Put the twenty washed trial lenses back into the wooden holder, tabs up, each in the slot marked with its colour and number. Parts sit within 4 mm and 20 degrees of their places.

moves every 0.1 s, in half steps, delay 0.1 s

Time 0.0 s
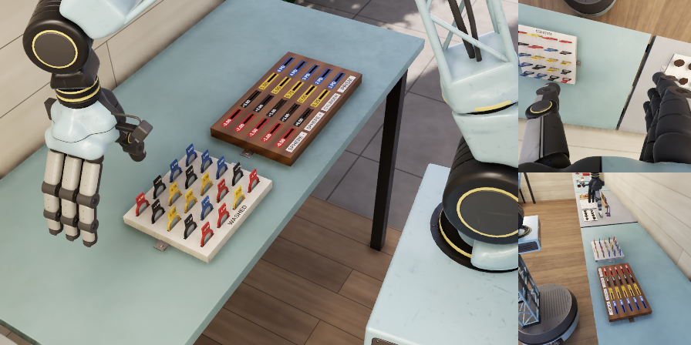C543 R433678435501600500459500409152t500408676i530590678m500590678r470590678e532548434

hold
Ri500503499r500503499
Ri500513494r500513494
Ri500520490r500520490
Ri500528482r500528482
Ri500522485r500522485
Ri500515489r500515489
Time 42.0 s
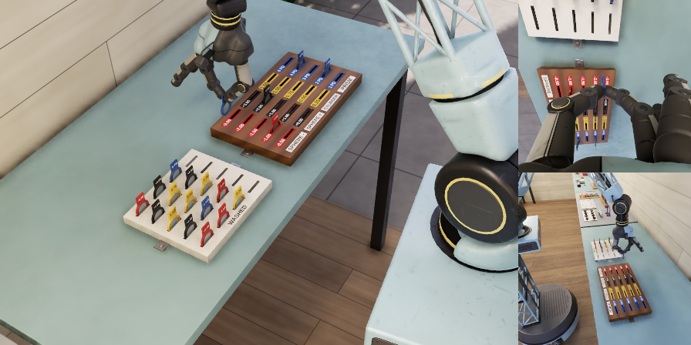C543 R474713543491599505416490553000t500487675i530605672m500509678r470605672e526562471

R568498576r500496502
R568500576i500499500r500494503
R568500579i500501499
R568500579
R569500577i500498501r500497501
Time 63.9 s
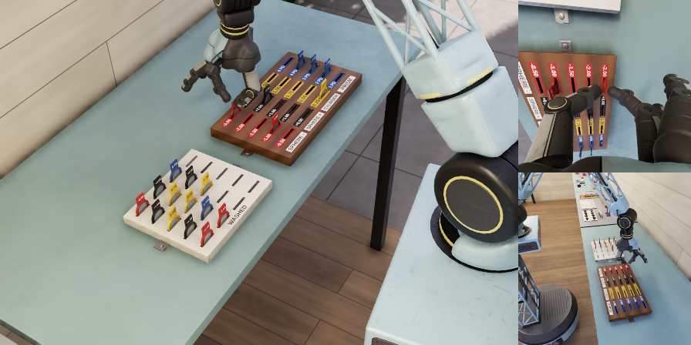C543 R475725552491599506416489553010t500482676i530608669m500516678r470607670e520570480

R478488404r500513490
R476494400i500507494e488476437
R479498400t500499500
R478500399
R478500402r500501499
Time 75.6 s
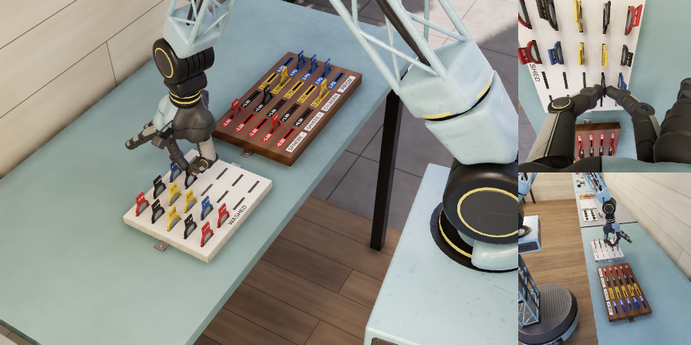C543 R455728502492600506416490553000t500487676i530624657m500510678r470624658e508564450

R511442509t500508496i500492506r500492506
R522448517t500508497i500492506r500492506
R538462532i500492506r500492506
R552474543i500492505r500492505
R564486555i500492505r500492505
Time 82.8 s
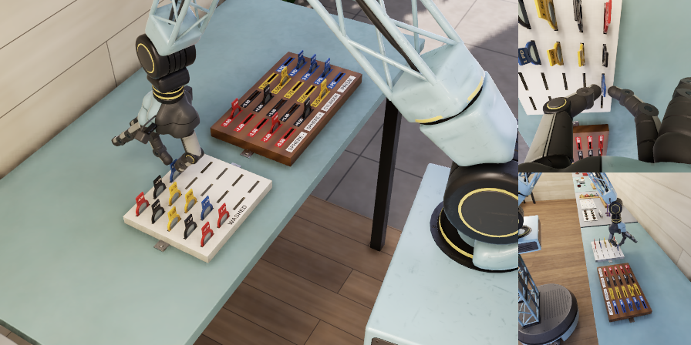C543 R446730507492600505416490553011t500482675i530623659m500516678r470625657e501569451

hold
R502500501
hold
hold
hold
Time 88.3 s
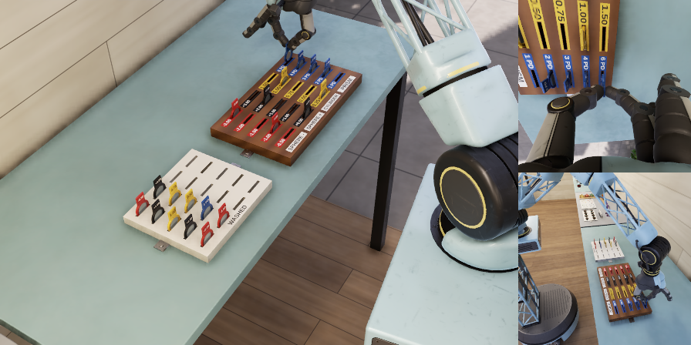C543 R509726610492600505416490553000t500487675i530603674m500509677r470598676e531592511

R500518500
R500512500
hold
hold
R498500499t500507497i500504498m500491496
R500502500t500502499i500501499m500497499
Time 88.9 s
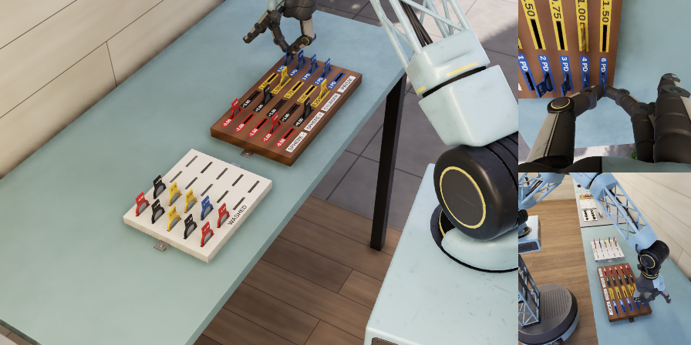C543 R509730610492600505416490553000t500487675i530603674m500509677r470598676e531594512

R500502500t500499500i500499500m500501500
Ri500499501
Rt500499500
Rt500499500m500501500
R500494500t500497500i500502499m500504500r500503498
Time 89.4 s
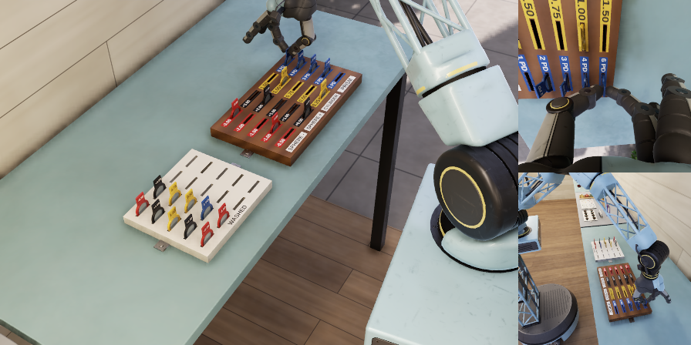C543 R509730610492600505416490553002t500486675i530604673m500511678r470598676e530594513

R500488497t500496500m500505500
R497480485i500505497r500507496
R491474470t500498500i500509494r500515491
R485472448i500512492r500516490
R481474430i500508494r500514490
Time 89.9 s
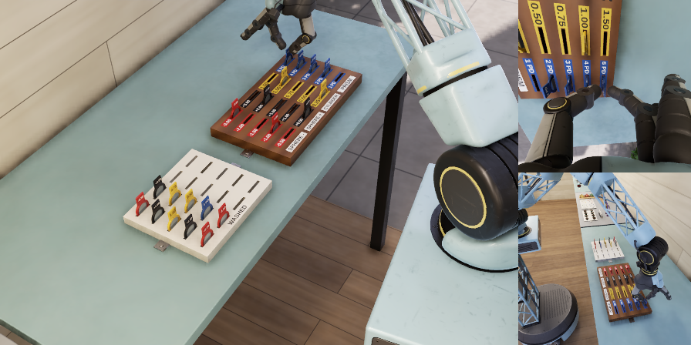C543 R508726607491599505416490553010t500482676i530608670m500515678r470605671e530590509

R476480410i500511491r500509492e484446439
R473486398i500510492r500508493
R470494393
R473498392r500504496
R473500392i500501499r500502498
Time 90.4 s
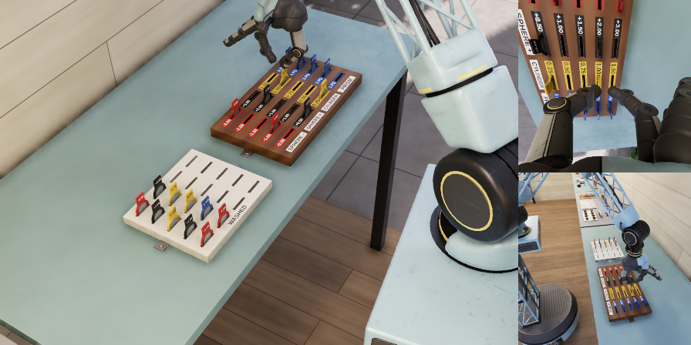C543 R501722582491599506416490553011t500482676i530624658m500516678r470622659e528576494

R471500394
R471500394
R471500394i500502498
R470500393
R470500393e487472439
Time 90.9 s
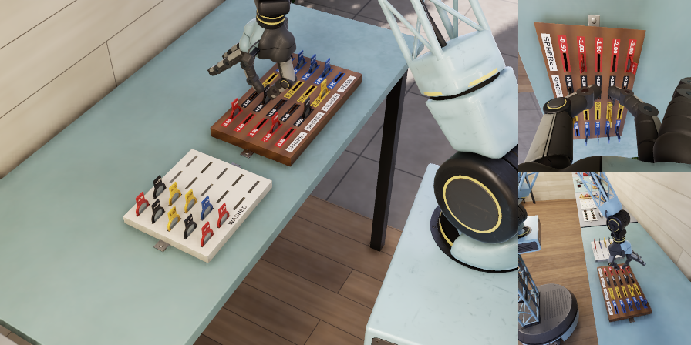C543 R494722553492599506416490553011t500482676i530623659m500516678r470624657e526565477

R470500393e488474437
R473500392i500503497e491478440
R473500392
R470500393
R470502393
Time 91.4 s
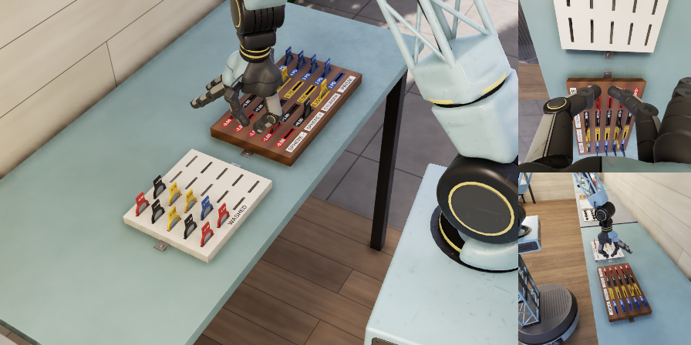C543 R486722523492599506416490553011t500482676i530623659m500516678r470624657e524558460

R471500394
R473500392
R471500394
R472500399
R475502409
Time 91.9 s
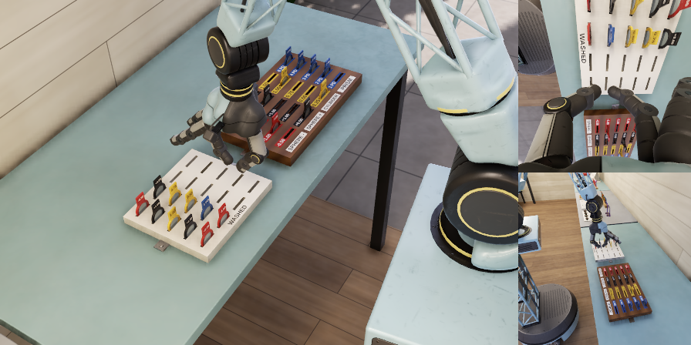C543 R478722494492600506416490553011t500482676i530622659m500516678r470624657e523554444

R481516424
R486532440
R488536463
R493530479
R499518492
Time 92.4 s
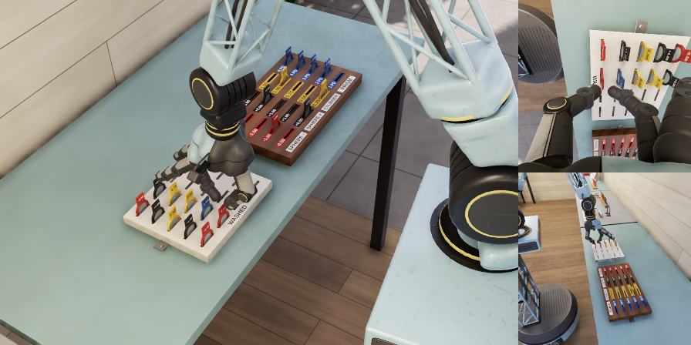C543 R473727476492600506416490553011t500482676i530622659m500516678r470624657e518555436

R501510498
R500504500
hold
hold
hold
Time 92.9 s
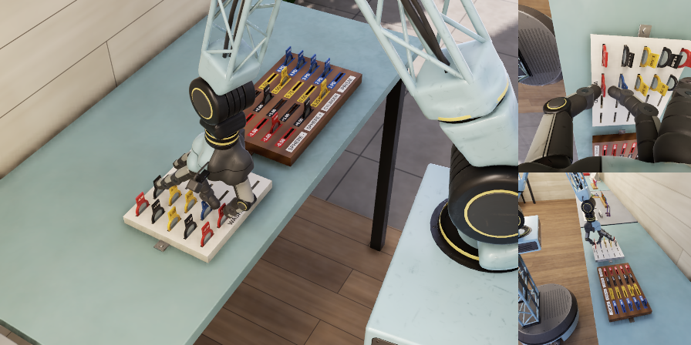C543 R473730474492600506416490553011t500482676i530622659m500516678r470624657e515556437

hold
Rt500503500i500502498m500497500
R502502501t500504500m500495500
hold
Rt500504500i500503497m500495500
Rt500504500m500495500
R500498500t500504500
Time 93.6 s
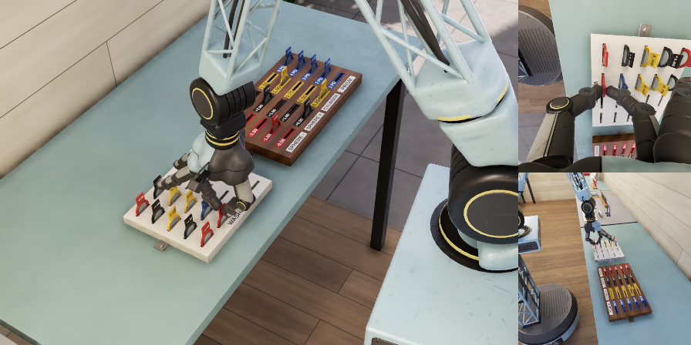C543 R473730475492600506416490553002t500486676i530621660m500511678r470624657e515556438

R500490500t500501499i500503497m500496498r500499501
R500480500t500505497i500500499m500491495r500496504
R501468498t500508496i500496503m500486493r500493506
R502462501i500494505r500492506
R505464514t500509497i500494504m500487494r500492506
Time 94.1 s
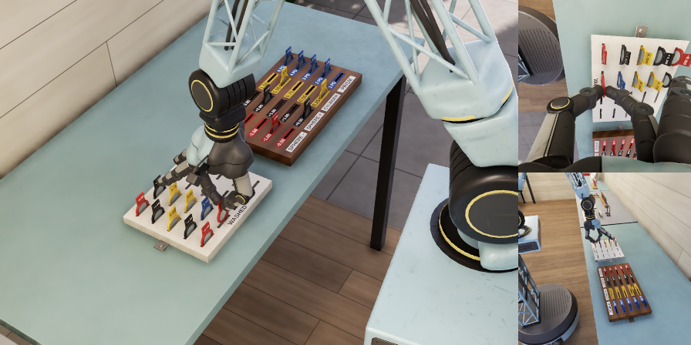C543 R473725475492600506416490553000t500487675i530615665m500509677r470620661e519554435

R506468528i500496503r500492506
R512482550i500496502r500492505e510496513
R517494569i500494504r500492505e501504531
R522500588i500496503r500492505e499508547
R526500599i500494503r500492505e501510554
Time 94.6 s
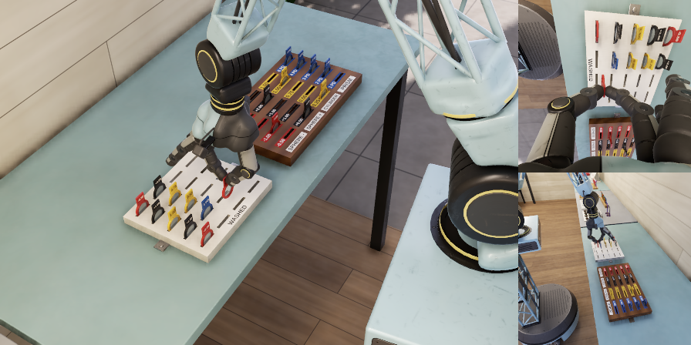C543 R476720487492600505416490553000t500487675i530608670m500509678r470608669e523552437

R527500602i500497501r500492505e501512557
R527500602i500499500r500491504e501514557
R527500602i500496502r500493503e501516557
R528500603i500494503r500495502e501518557
R527502605e501520557
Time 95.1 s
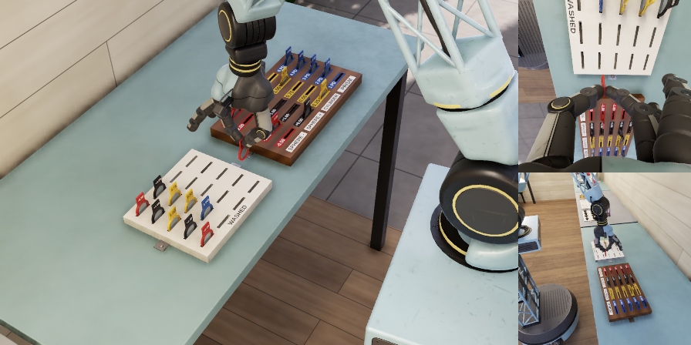C543 R483720515492600505416491553000t500488675i530602673m500509678r470596675e524555453

R527504602e500522558
R524508595i500496501e498524557
R522510588e498526554
R519512573e499524547
R514512557e499520537
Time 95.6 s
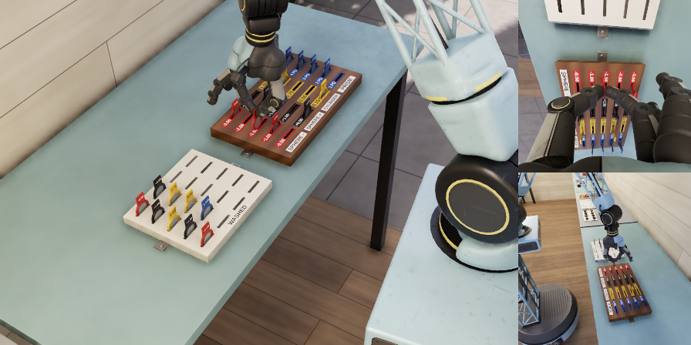C543 R490722541492600505416491553000t500488675i530595676m500509678r470595676e524562469

R508510535e499514524
R504506518e500508513
R502504507e498504506
R502504501e498502503
Re499502502
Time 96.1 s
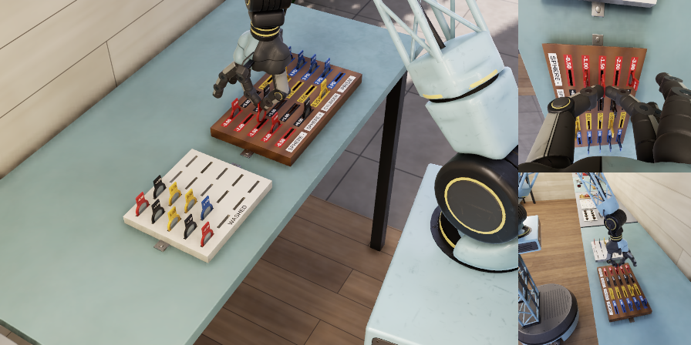C543 R492724548492600505416490553000t500488675i530595676m500509678r470595676e523565475

R500502500
hold
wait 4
R500502500
R498506499
R498512499
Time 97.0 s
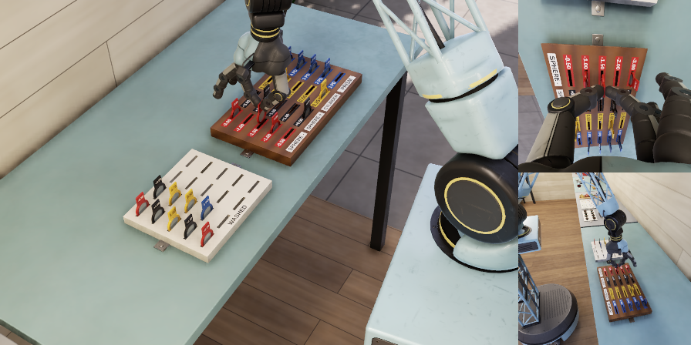C543 R492725548492600505416490553000t500488675i530595676m500509678r470595676e523566476

R500518500
R502520501
R500518500
R501510498
R501504498
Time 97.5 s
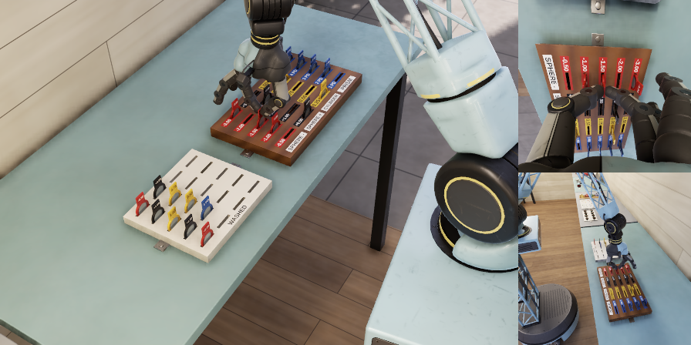C543 R492729548492600505416490553000t500488675i530595676m500509678r470595676e522568478

hold
hold
Rt500504498m500493497
R500502500t500501500m500499500
Rt500499500m500501500
Rt500499500
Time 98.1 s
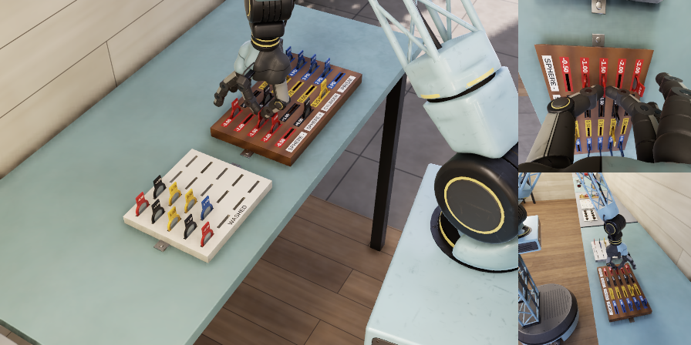C543 R492730548492600505416490553000t500487676i530595676m500510678r470595676e522568479

Rt500498500m500500499
R500500500i500502499m500501500r500502499
R500496500t500495500m500504500
R498490499m500505500
R494484488t500497500i500508497m500504500r500508496
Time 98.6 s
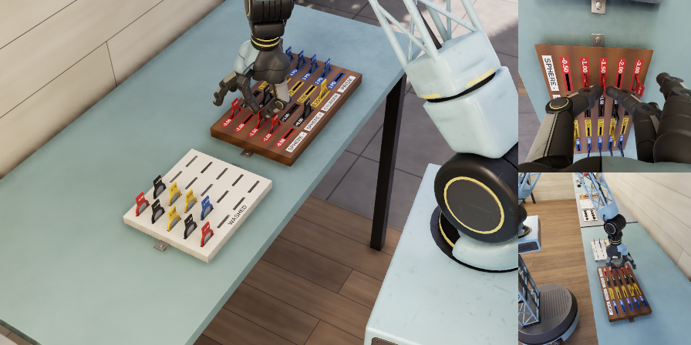C543 R492729548492600505416490553006t500484676i530596675m500513678r470596675e522568478

R490480474t500499500i500514492r500517490
R483478454i500517490r500520488
R475480435i500516489r500518488
R469484420i500512492r500513491
R463490410i500509493r500508494
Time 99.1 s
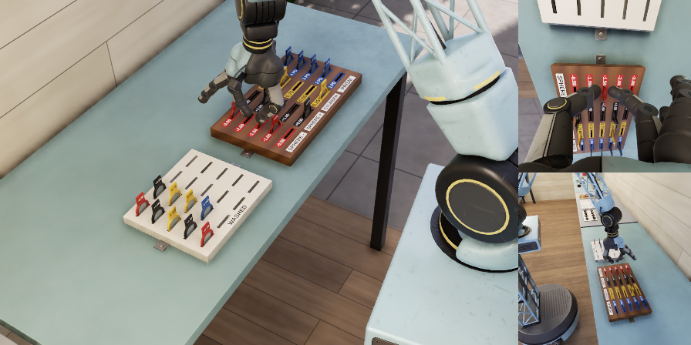C543 R487724536492600506416490553011t500482676i530615664m500516678r470618662e522563470

R461496404i500507495r500504496
R461498404i500505496e484486442
R461500404r500502498e484488442
R461500404r500503497e486490443
R463500405i500502498r500503497e488490445
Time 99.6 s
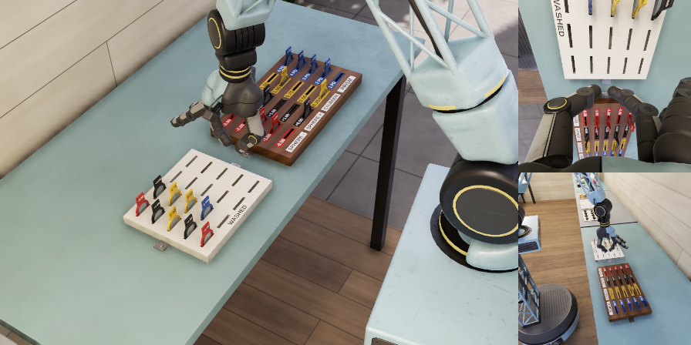C543 R477723510492600506416490553011t500482676i530622659m500516678r470620661e519558454

R462500406r500505496e489492446
R463500410i500504496r500503497e489494449
R466502417e489496453
R473512433r500505496e483504466
R479524448i500504496r500503497
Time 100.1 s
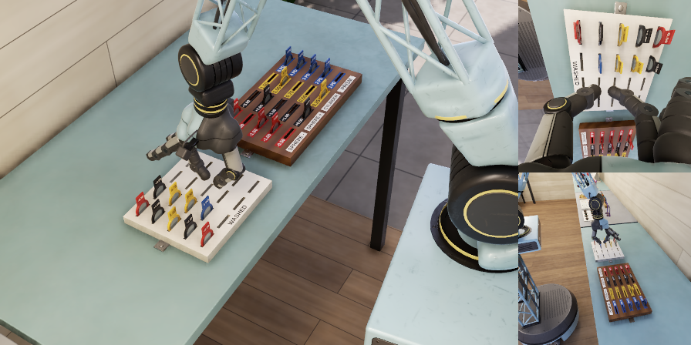C543 R467724486492600506416490553011t500482676i530622659m500516678r470619662e516556439

R487528467i500503497
R494524482r500505496
R497518490r500503497
R500510497
Rr500505496
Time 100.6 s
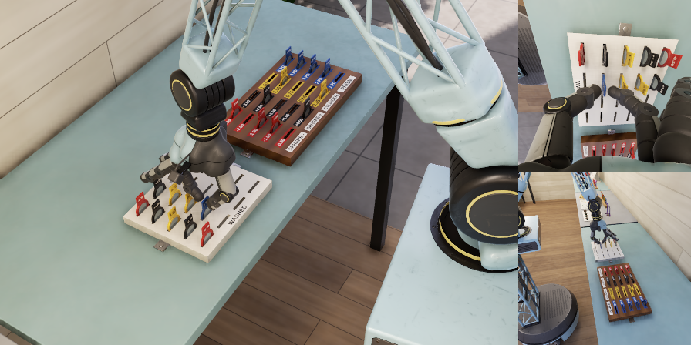C543 R465730480492600506416491553011t500482676i530621660m500516678r470620661e511559437

Rr500503497
R499500502i500503497
Rr500505496
R500500500r500503497
Ri500503497
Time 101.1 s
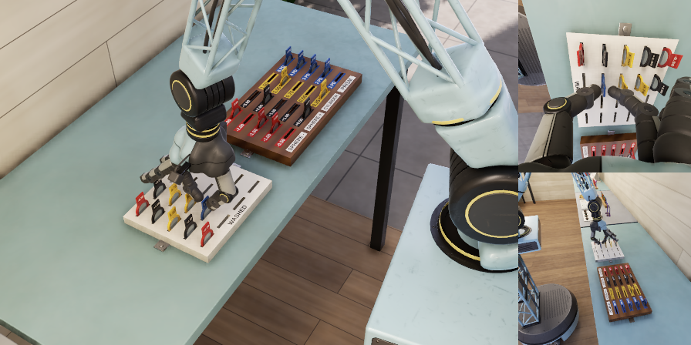C543 R464730480492600506416490553011t500482676i530620661m500516678r470620661e510559437

Rr500505496
Rr500505496
Rt500501500i500505495m500499500r500506494
R500502500t500505500m500495500r500504496
hold
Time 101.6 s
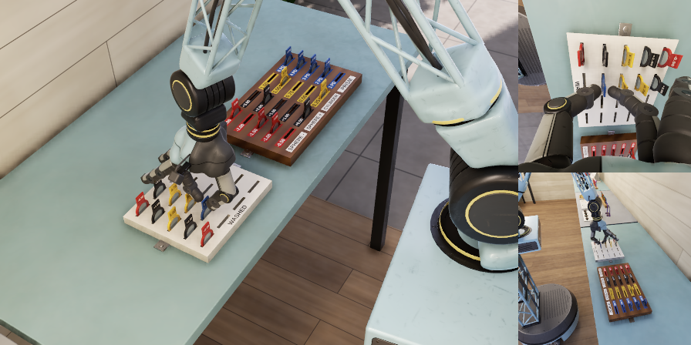C543 R465730480492600506416490553010t500482676i530619662m500515678r470623659e510559437

Rt500505500m500495500
Rt500505500m500495500
Rt500505500m500495500
R502498501t500502499m500496498r500499501
R502488501t500505497i500502498m500491495r500495505
R500474500t500508495i500498502m500486492r500493506
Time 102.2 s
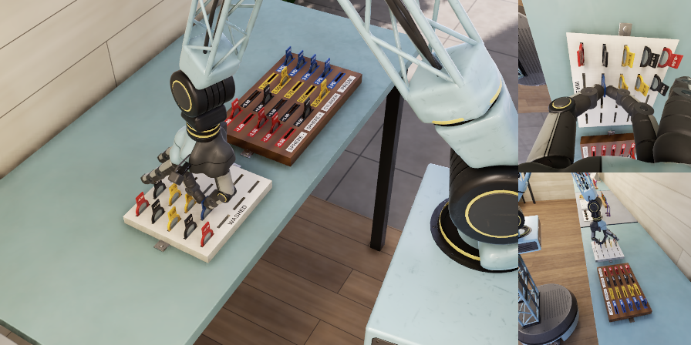C543 R465730480492600506416490553000t500487676i530619662m500511679r470624657e510559438

R500454500i500495504r500493506
R502442501t500509496i500494505m500486494r500492506
R510438510i500494505r500492506
R517444524i500495504r500492506
R530456543i500496503r500492505
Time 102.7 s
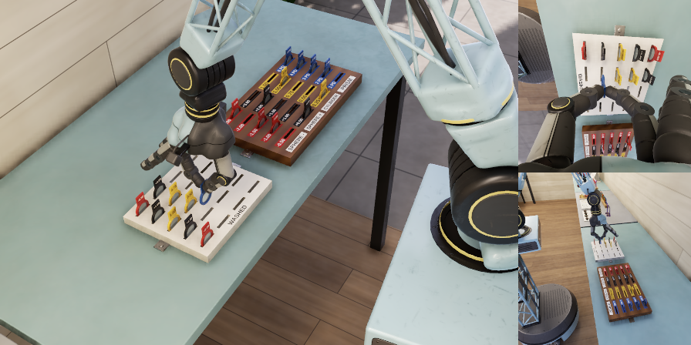C543 R465718481492600506416490553000t500488675i530612667m500509677r470614665e520553432

R540470559r500492505
R549486574
R556496584r500493504
R558500588
R559500590
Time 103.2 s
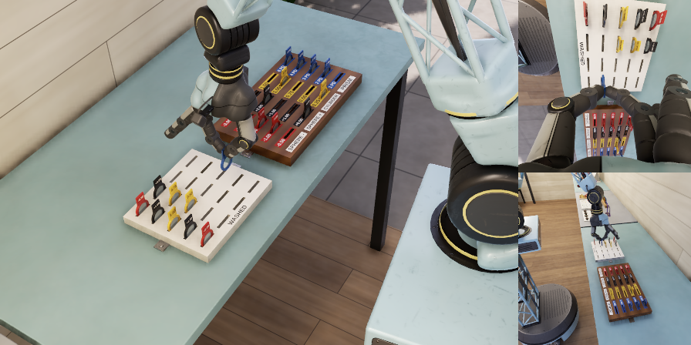C543 R477711497492600505416490553000t500488675i530609670m500509677r470604672e528550439

R561500588r500497502e505508542
R559500587
R559500587
R559500590r500500499
R561500588
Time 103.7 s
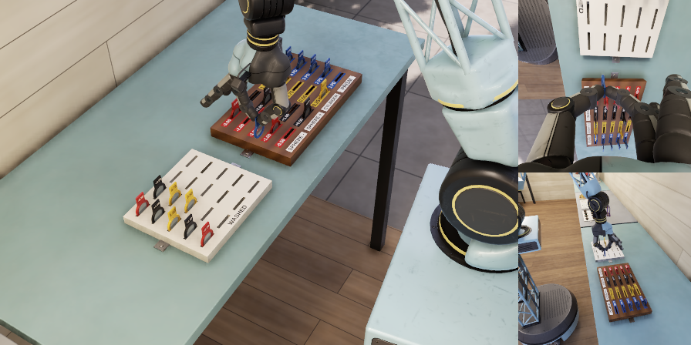C543 R493711521492600505416490553000t500488675i530609670m500509677r470599675e531552452

R559500587
R559500587r500497501
R561500588
R561500588
R559498587
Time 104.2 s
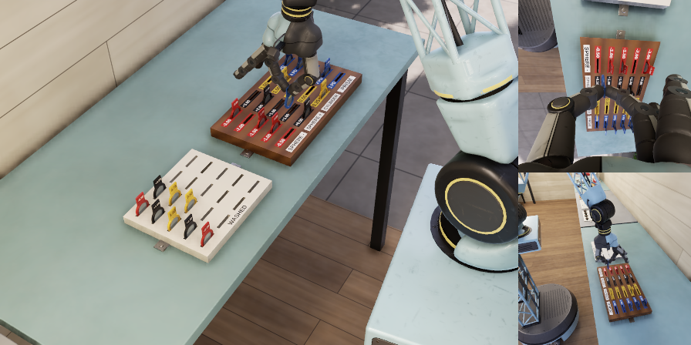C543 R509711545492600505416491553000t500488675i530609670m500509677r470597675e534556467

R559500587e508524552
R559500587
R558500588
R559502587
R557514583
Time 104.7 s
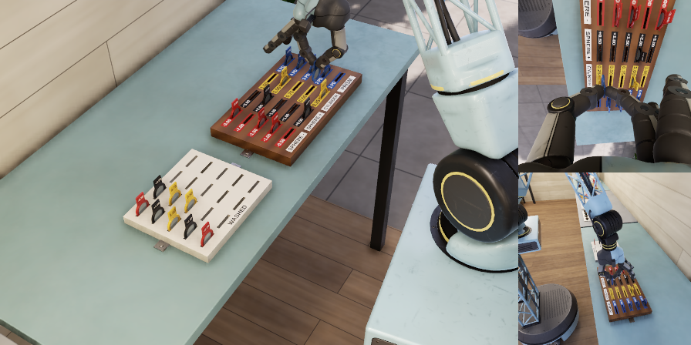C543 R525711569492600505416490553000t500488675i530609670m500509677r470596676e538563482

R550530575
R542544560
R531550547
R519542530
R510530516
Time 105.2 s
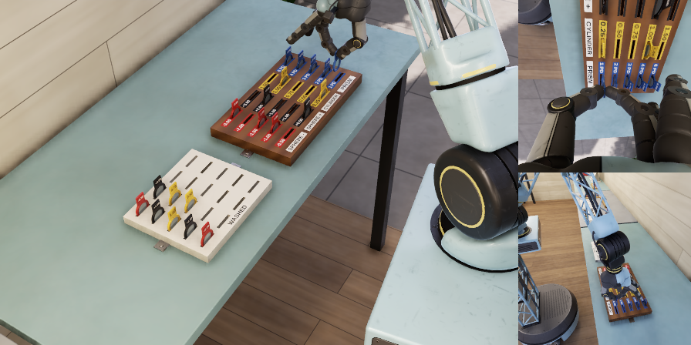C543 R537720588492600504416490553000t500488675i530609670m500509677r470596676e542573498

R505516507
R503508500
R500504500
hold
hold
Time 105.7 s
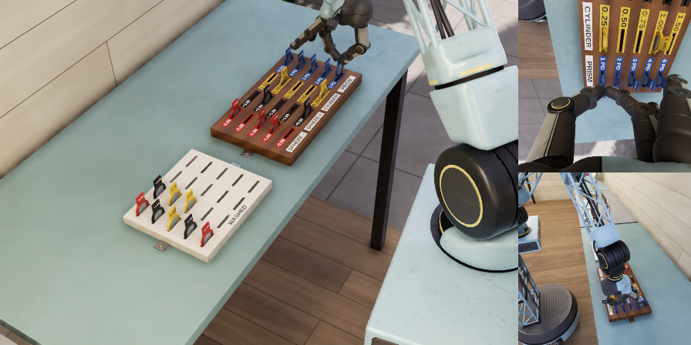C543 R539725590492600505416490553000t500488675i530609670m500509677r470596676e542576502

hold
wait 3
R501502498
R501506498
R501512498
R498518499e491510508
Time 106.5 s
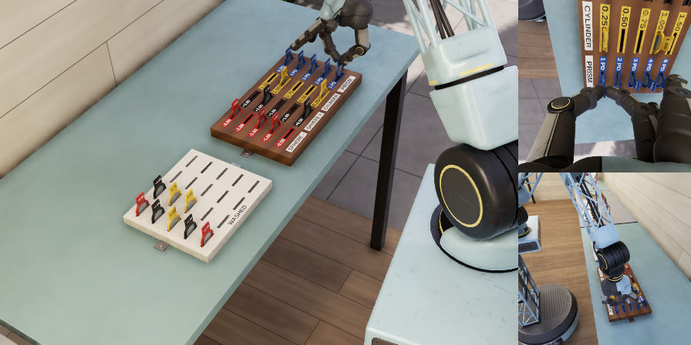C543 R539726590492600505416490553000t500488675i530609670m500509677r470596676e542577502

R498520499
R500518500
R502512501
hold
hold
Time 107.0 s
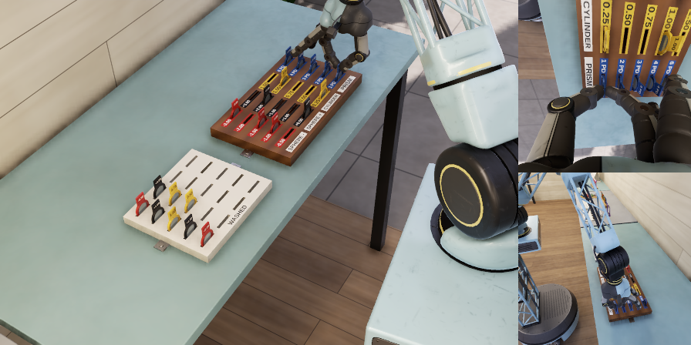C543 R539730590492600505416490553000t500488675i530609670m500509677r470596676e541579504

hold
Rt500507498m500490496r500499500
R500502500t500502499m500496499
Rt500499500m500501500r500501500
Rr500501500
Rt500499500
Rt500499500m500501500
R501496498t500497500m500503500
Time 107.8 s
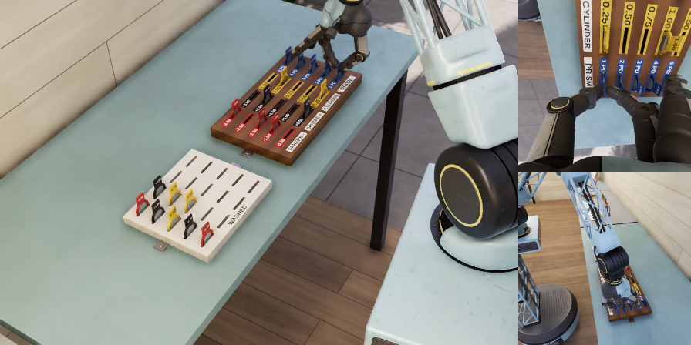C543 R539730590492600505416490553002t500486675i530609670m500511678r470596676e541579504

R500490497t500496499
R491482488t500497500i500502499m500503500r500503498
R482480478i500508494r500516491
R468480460i500507495m500502500r500520489
R455480444i500513490r500519488
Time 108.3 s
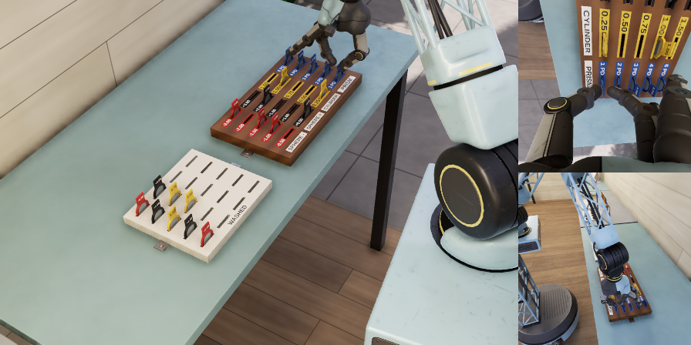C543 R537727588491599505416490553008t500483675i530610669m500514678r470600674e541576501

R444484428t500499500r500514490
R438488421i500509492r500506495
R434494415i500505496r500504497
R434500415i500505496r500505496e466478446
R433500417r500505496
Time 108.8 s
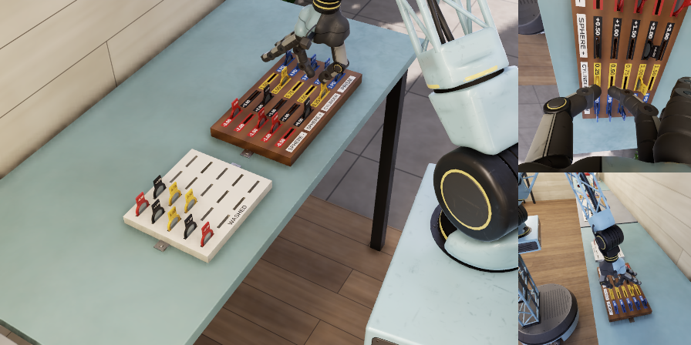C543 R522723569492599506416490553010t500482675i530621660m500516678r470620661e535568488

R433500417i500502498
R433500417
R434500415i500502498
R433500417
R434500415
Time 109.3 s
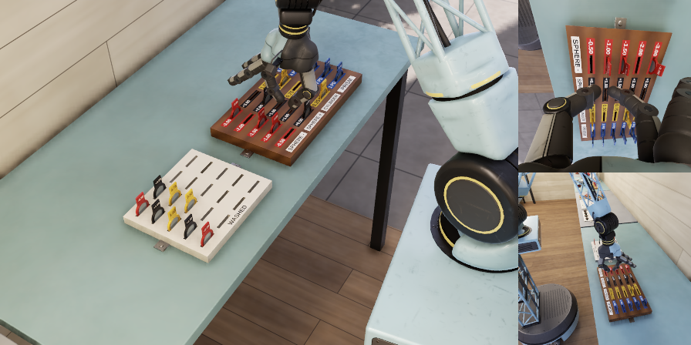C543 R504723546492600506416490553011t500482675i530623659m500516678r470624657e527562473

R433500417
R434500415e471492447
R434500415e469494445
R433500417e474494446
R434500418e475496447
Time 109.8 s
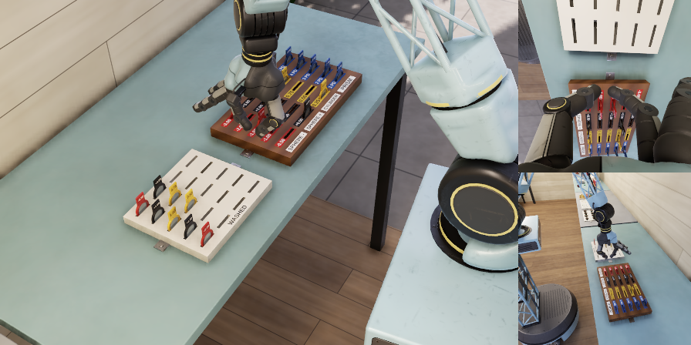C543 R486723523492600506416490553011t500482675i530623659m500516678r470625657e520559458

R436500417e476498446
R434504415e475500447
R433508417e471504449
R436512422e469508455
R443516427e470510461
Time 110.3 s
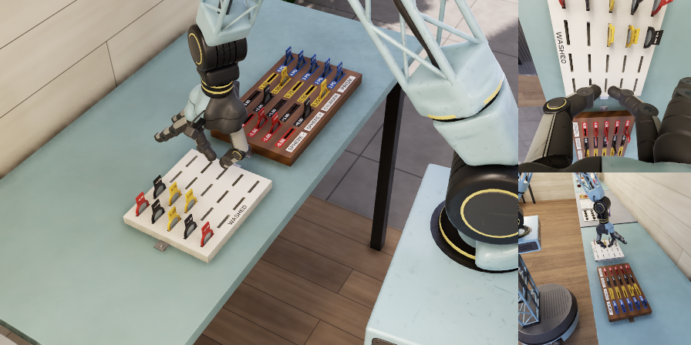C543 R468724500492600506416490553011t500482675i530623659m500516678r470625657e512559443

R454518441e473512469
R465518454
R477514472
R488510483
R495508493
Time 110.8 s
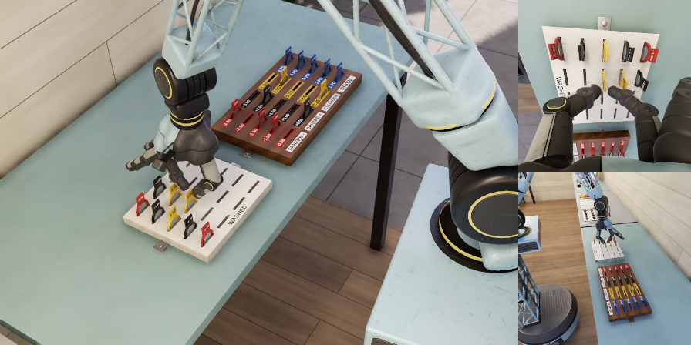C543 R457729486493600506416490553011t500482675i530623659m500516678r470625657e505562435

R498506499
R500504500
hold
hold
hold
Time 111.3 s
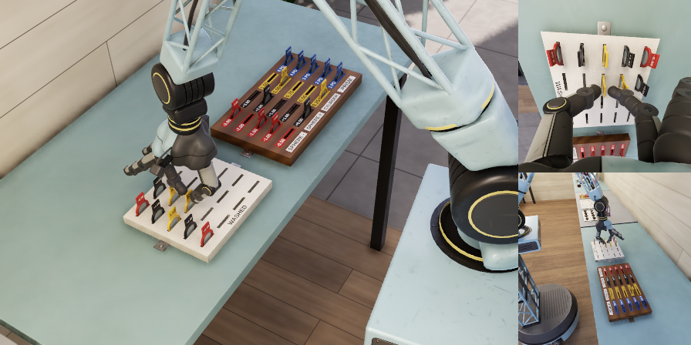C543 R456730485492600506416490553011t500482675i530623659m500516678r470625657e504563436

hold
R502500501t500502500i500502498m500497500
R502502501t500504500m500496500
R502502501m500496500
Rt500504500m500496500
Rt500504500m500496500
R500498500t500504500m500496500
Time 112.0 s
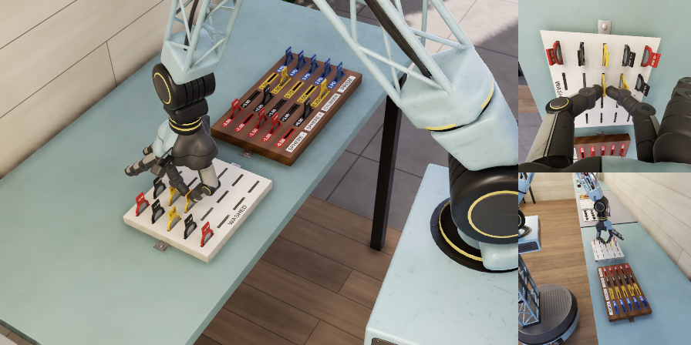C543 R456730485492600506416490553002t500486675i530622660m500511678r470625657e504563436

R500488500t500499500m500499499
R500476500t500503499i500501499m500494497r500498502
R500460500t500506497i500498502m500488494r500494505
R502448501t500509496i500494505m500486494r500493506
R509444512i500492506r500493506
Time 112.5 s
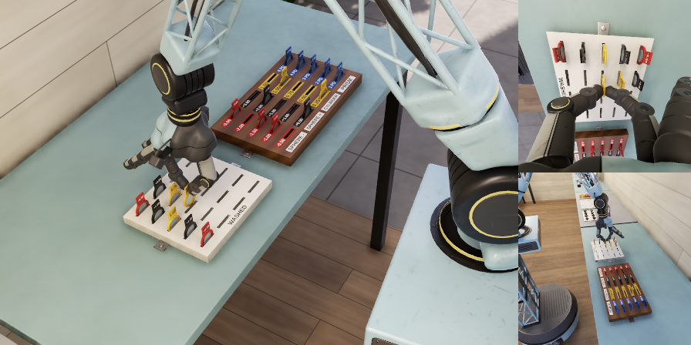C543 R456724485492600506416490553000t500487675i530620661m500509677r470621660e507561434

R517448524i500491507r500492506
R531460545i500493505r500492506
R542474560i500493505r500492506
R553488575i500496503r500492505
R559496584e514500544
